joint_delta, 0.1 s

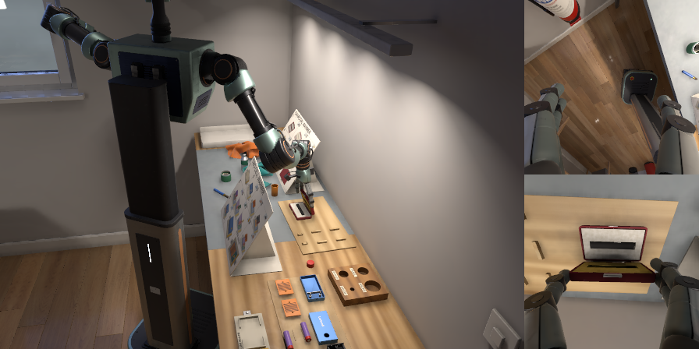R joints -19 37 95 29 -71 -34, 332 -460 86, 8 -12 -99, 78 63 -2, 114, tips 0 -67 146, 12 62 148, -12 67 147. L joints -23 111 128 -89 59 -48, 366 377 373, 0 0 -100, 0 -100 0, 126, tips 0 75 145, 12 -74 147, -12 -74 147. Torso joints 925. Base. Camera -1196 -839 1061, 82 31 -49, 36 -93 1

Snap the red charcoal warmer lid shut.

R484482517478500509485t500503501i500499500m500495501 L501498500499502500500 B500500500
